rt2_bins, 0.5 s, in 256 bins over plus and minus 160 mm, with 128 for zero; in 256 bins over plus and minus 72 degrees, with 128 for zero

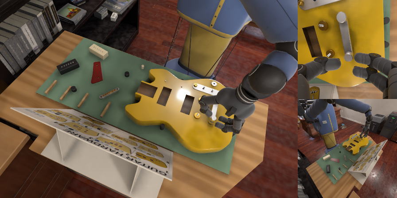R 741 296 96, 1 -15 -99, 0 99 -15, 24, tips 0 -24 158, 15 23 160, -15 22 159. Base. Camera 1154 244 716, -47 -24 -85, -56 82 8

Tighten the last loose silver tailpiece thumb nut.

0 127 127 134 132 136 197 214 128 128 128 128 128 128 128 128 128 128 128 128
